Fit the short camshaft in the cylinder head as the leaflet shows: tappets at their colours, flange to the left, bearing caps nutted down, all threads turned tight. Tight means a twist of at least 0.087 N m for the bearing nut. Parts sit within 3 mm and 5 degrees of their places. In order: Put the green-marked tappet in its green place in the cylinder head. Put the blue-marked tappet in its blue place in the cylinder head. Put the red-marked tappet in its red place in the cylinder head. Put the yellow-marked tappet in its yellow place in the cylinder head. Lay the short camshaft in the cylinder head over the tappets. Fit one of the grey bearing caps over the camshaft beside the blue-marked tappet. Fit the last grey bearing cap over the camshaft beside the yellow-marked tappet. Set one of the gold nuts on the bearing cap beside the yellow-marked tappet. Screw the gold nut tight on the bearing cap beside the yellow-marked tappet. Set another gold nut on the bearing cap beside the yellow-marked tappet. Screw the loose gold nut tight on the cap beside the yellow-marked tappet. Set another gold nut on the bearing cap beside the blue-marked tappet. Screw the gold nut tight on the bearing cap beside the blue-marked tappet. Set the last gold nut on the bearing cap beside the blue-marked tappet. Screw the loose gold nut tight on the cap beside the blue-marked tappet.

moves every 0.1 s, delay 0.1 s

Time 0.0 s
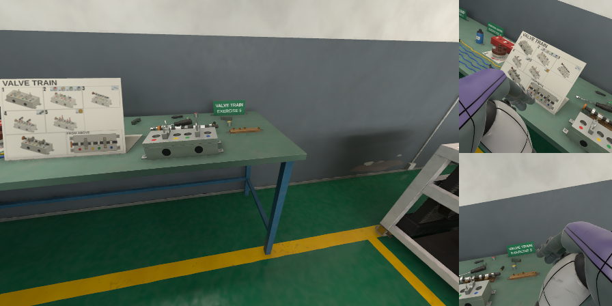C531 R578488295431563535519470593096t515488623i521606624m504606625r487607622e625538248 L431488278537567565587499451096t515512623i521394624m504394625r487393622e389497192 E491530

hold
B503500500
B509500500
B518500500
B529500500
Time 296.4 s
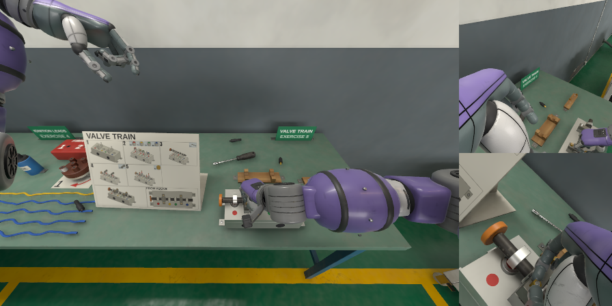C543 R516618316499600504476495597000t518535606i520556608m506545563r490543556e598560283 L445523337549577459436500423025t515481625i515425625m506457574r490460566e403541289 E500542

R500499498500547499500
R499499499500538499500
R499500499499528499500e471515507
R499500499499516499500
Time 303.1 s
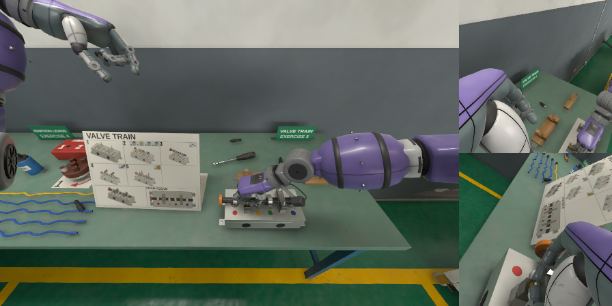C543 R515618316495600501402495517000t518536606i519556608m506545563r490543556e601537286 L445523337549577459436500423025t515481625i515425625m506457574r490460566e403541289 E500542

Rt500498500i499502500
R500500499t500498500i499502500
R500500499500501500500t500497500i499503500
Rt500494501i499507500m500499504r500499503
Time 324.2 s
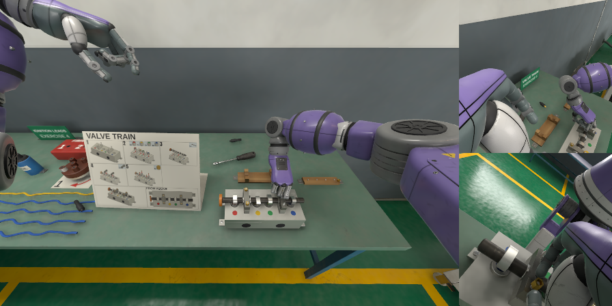C543 R545618328500600496499496400009t517530606i517564608m506543574r490540566e578545299 L445523337549577459436500423025t515481625i515425625m506457574r490460566e403541289 E500542

hold
Ri501494499
Ri500494499
Rt500501500i500495500
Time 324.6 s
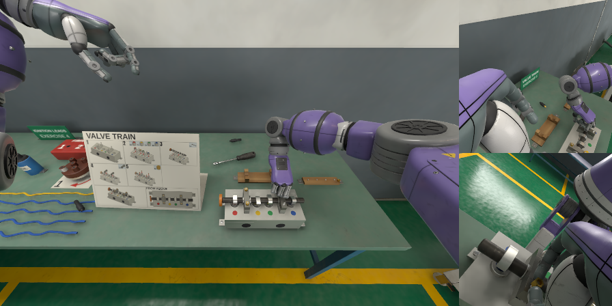C543 R545618328500600496499496400001t517534607i519558608m506543574r490540566e578545299 L445523337549577459436500423025t515481625i515425625m506457574r490460566e403541289 E500542

Rt500498499i500499499
Rt501502498i501496497m500500498r500500499
Rt501506496i501493495m500500497r500500497
Rt501507496i502492495m500500497
Rt501507497i502491495m500500497r500500497
R500500501500507500500t501507497m500500497r500500497
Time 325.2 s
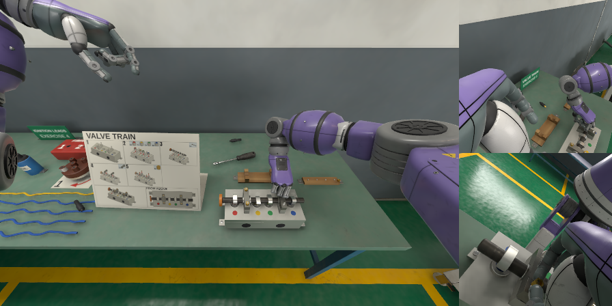C543 R545618328500600496499496400000t518536605i519556607m506543572r490540564e578546299 L445523337549577459436500423025t515481625i515425625m506457574r490460566e403541289 E500542

R500500501500516500500m500500497
R500500501500528500500i501491496m500500497r500500497
R500500502500538500500m500500497r500500497e523501489
R501500502500546500500
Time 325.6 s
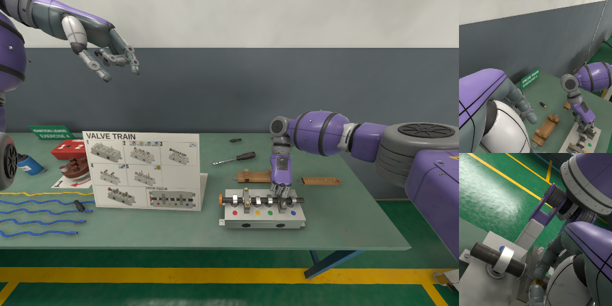C543 R544618328499600496479496402000t518536605i519555607m506543568r490540560e581546298 L445523337549577459436500423025t515481625i515425625m506457574r490460566e403541289 E500542

R501500502500548500500m500500497r500501498
R501500501500551501500e540498473
R502500501500550501500
R502500501500552501500m500501498r500501499
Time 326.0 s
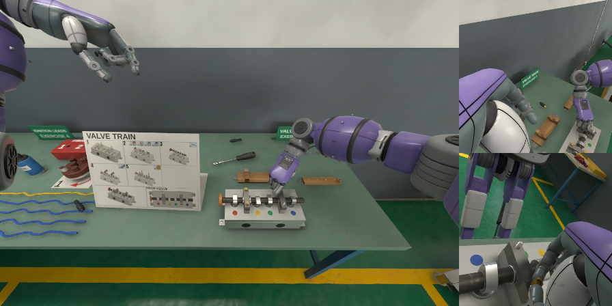C543 R544618329497600497424496436000t518536605i519555608m506543565r490541557e595546289 L445523337549577459436500423025t515481625i515425625m506457574r490460566e403541289 E500542

R502501501500551500500e535493467
R502500501500550500500
R502500500500549500500m500501500r499501499
R502500500501542501500e517482480
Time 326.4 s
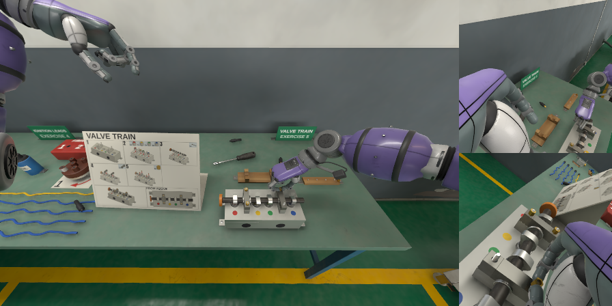C543 R545618329497600500400497503000t518536605i519555608m506544563r490542557e609543276 L445523337549577459436500423025t515481625i515425625m506457574r490460566e403541289 E500542

R502500500501534501500
R501500500501526501500
R501501499500523500500e501484499
R501500499500523500500
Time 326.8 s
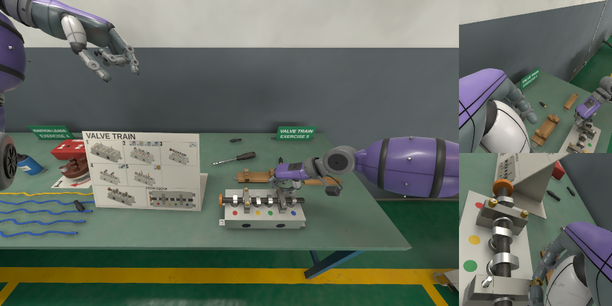C543 R546618329496600502414496550000t518536605i519555608m506545563r489543556e614537270 L445523337549577459436500423025t515481625i515425625m506457574r490460566e403541289 E500542

R500500498499524500500
R500501498500526500500
R501501499500527500500
R501501499500531500500
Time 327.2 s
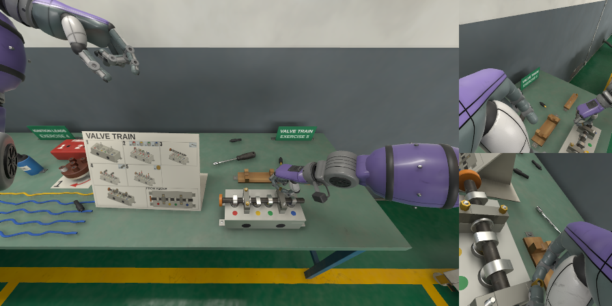C543 R546618329497600503431496573000t517536605i519555608m506545563r489543556e615537268 L445523337549577459436500423025t515481625i515425625m506457574r490460566e403541289 E500542

R501501499500540500500
R501500499501548500500e488519514
R501500499501552500500
R500500498500552499500
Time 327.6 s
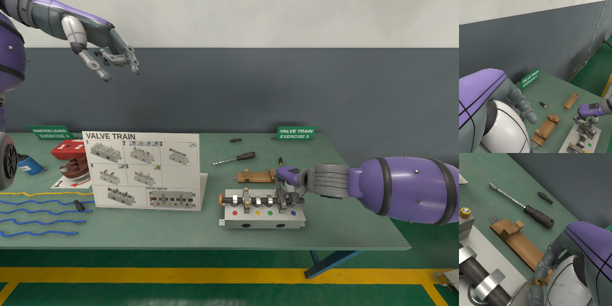C543 R546618329499600504482496598000t517536605i519555608m506545563r489543556e614545269 L445523337549577459436500423025t515481625i515425625m506457574r490460566e403541289 E500542

R500501498500552499500e467520534
R499501499500550499500
R499500499500549499500
R499500499499543499500e466517523
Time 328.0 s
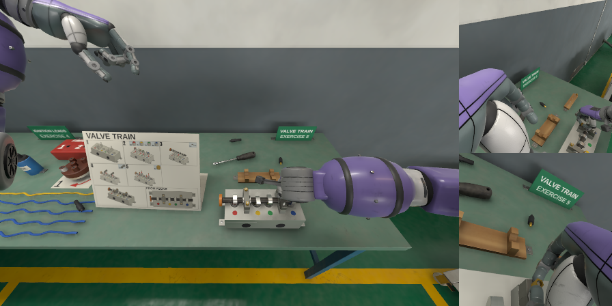C543 R546618329501600505551495586000t517535605i519555608m506545563r489543556e602553281 L445523337548577459436500423025t515481625i515425625m506457574r490460566e403541289 E500542

R499500499499533499500
R499500499499523499500e481503513
R499500499499511499500
hold
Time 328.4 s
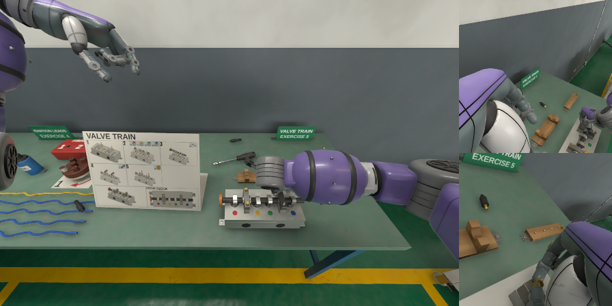C543 R546618328504600504585495552000t517535605i519555608m506545563r489543556e592558288 L445523337548577459436500423025t515481625i515425625m506457574r490460566e403541289 E500542

hold
R499500500499498500500t502506498i501493496
R499500500499495500500t501502499i501497498
R500500500499488500500t500499500i500501500
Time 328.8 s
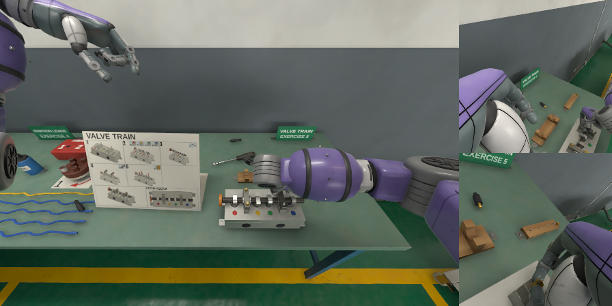C543 R546618328504600503586495550000t517535605i519555608m506545563r489543556e591557289 L445523337549577459436500423025t515481625i515425625m506457574r490460566e403541289 E500542

R500500500499480500500t500499500i500501500
R500500501500469500500t500498500i500501500
R501500501500460500500t500497500i500502499e529482481
R501500501500453500500t500495500i500505499m500500501r500500501
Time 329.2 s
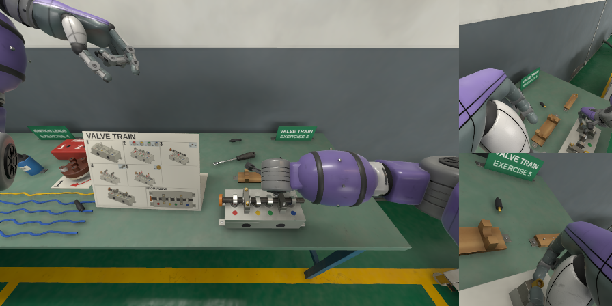C543 R546618328503600503570495571002t517534606i519557608m506545563r489543556e597555286 L445523337549577459436500423025t515481625i515425625m506457574r490460566e403541289 E500542

R501500500500451500500t500493502i499507500m500499505r500499505
R500500500500450501500t500496500m500500506r501497506e533481467
R500500501500450501500t501500500m500500506r501498507
R500500501499450501500t500503500m500500506r500499505
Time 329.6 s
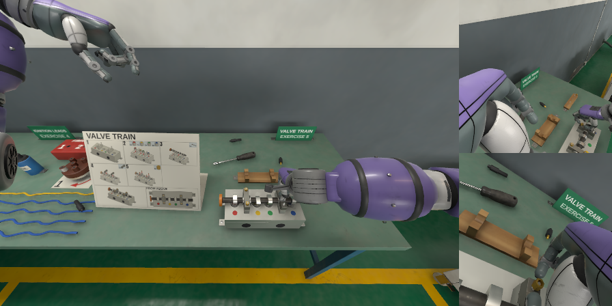C543 R546618329501600505510495599012t517527607i518564608m506544567r490541560e610547274 L445523337549577459436500423025t515481625i515425625m506457574r490460566e403541289 E500542

R500500501499452501500m500499505r500500504
R500499501500461501500t500501500e505479495
R500499502501470501500
R500499502500474501500
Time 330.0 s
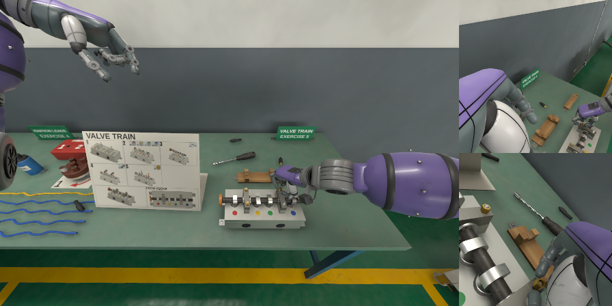C543 R546618328498600504447496585009t517530606i518564608m506544574r490540566e615539267 L445523337549577459436500423025t515481625i515425625m506457574r490460566e403541289 E500542

R500501500499476501500
R500499502500477500500e491481513
R500500502500479499500
R499500501500480500500e500514500
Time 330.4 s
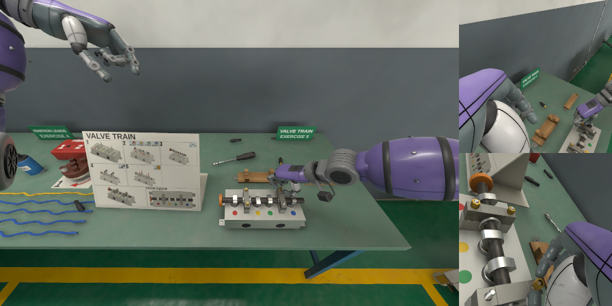C543 R546618329496600503424495565009t517530606i518564608m506544574r490540566e613531272 L445523337549577459436500423025t515481625i515425625m506457574r490460566e403541289 E500542

R499501499500480501500
R500500499500479500500e502524497
R500500500500470500500
R499500500500459500500
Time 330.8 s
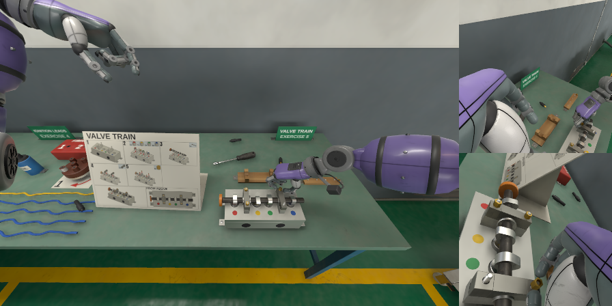C543 R545618329496600502408495538009t517530606i518564608m506544574r490540566e613537272 L445523337549577459436500423025t515481625i515425625m506457574r490460566e403541289 E500542

R498499500500452501500
R497500499500449500500e470510532
R498500499500448500500
R499500500500450500500
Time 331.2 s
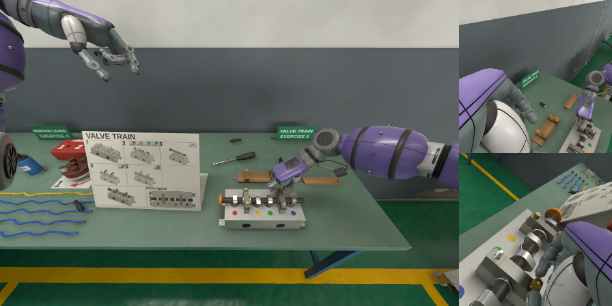C543 R545618329495600499403495476009t517530606i518564608m506544574r490540566e605544281 L445523337548577459436500423025t515481625i515425625m506457574r490460566e403541289 E500542

R500501499500450499500e460502531
R499501499500450499500
R499500499500451499500e460496525
R500501499500453498500
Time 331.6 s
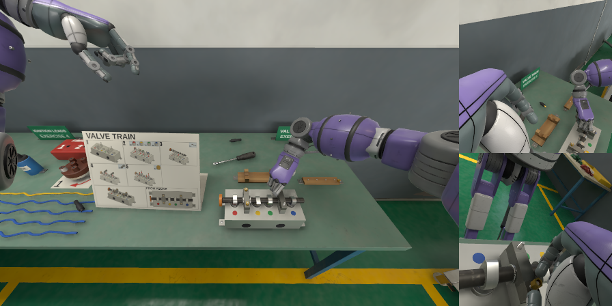C543 R544617329496600496441495419009t517530606i518564608m506544574r490540566e590546293 L445523337548577459436500423025t515481625i515425625m506457574r490460566e403541289 E500542

R501500500501461498500e472492514
R501501500501471499500
R502501500501482499500
hold
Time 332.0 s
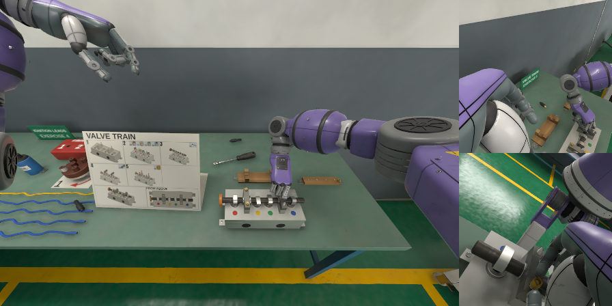C543 R544618328499600495493495400009t517530606i518564608m506544574r490540566e578544299 L445523337549577459436500423025t515481625i515425625m506457574r490460566e403541289 E500542

R500500500
hold
Rt500501500i500498499
Rt500504500i500495500
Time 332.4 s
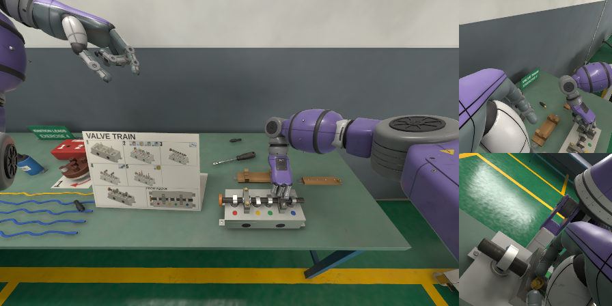C543 R545618328500600496499496400009t517530606i518564608m506544574r490540566e577544300 L445523337549577459436500423025t515481625i515425625m506457574r490460566e403541289 E500542

Ri500495500
Rt500504500i500495500
Ri501495500
Rt500502500i501495500
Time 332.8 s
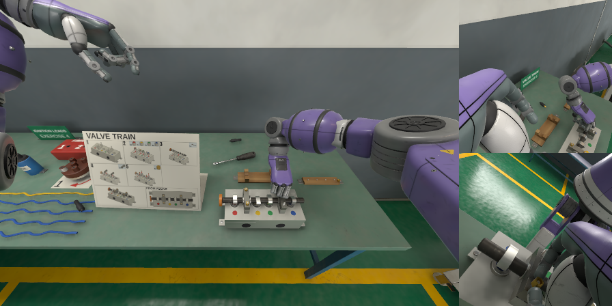C543 R545618328500600496499496400002t517534606i518559608m506544574r490540566e577544300 L445523337549577459436500423025t515481625i515425625m506457574r490460566e403541289 E500542

Rt500502500i500500499
Rt500499500i500498499
Rt501502498i501495497m500500499r500500499
Rt501506496i502491496m500500497r500500497
Rt501508496i502490495
R500500501500507500500m500500497r500500497
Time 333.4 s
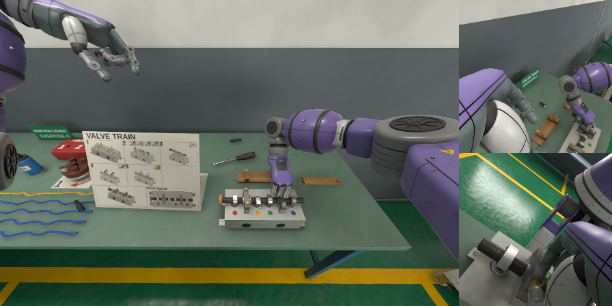C543 R545618328500600496499496400000t518535605i519556608m506544573r490540565e577544300 L445523337549577459436500423025t515481625i515425625m506457574r490460566e403541289 E500542

R500500501500517500500t501508496i501491495m500500497r500500497
R501499501500529500500m500500497
R501499502500539500500m500500497r500500497e525500488
R501500502500546500500m500500497r500501497
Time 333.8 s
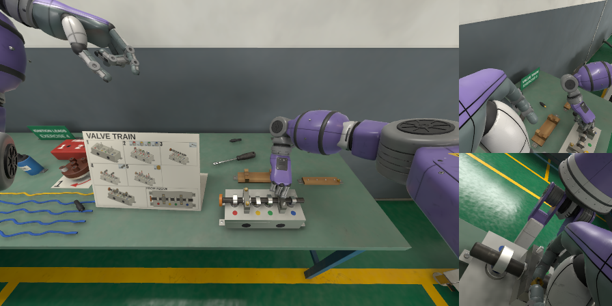C543 R545618328499600496477496403000t517536605i519556608m506544569r490540561e581545298 L445523337549577459436500423025t515481625i515425625m506457574r490460566e403541289 E500542

R501500502500549501500
R501500501500551501500t501507497m500500497r500501498e541497473
R502499501500552501500
R502499501500552500500m500501498r500501498
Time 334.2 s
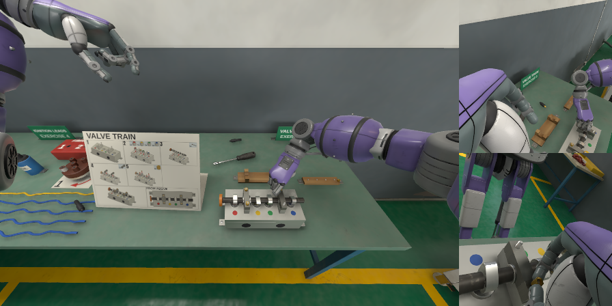C543 R545618329497600497428496430000t517536605i519556608m506544566r490541558e595545290 L445523337549577459436500423025t515481625i515425625m506457574r490460566e403541289 E500542

R502500501500551500500e534492467
R502500500500551501500
R502500500501548501500e523484473
R502500500501542501500
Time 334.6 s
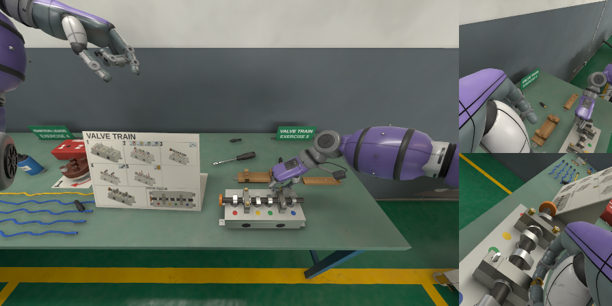C543 R545618329497600500400497503000t517536606i519556608m506545563r490542556e609541277 L445523337549577459436500423025t515481625i515425625m506457574r490460566e403541289 E500542

R501499500500531501500
R501500499500524501500
R501500499500521500500
R500500499500522500500
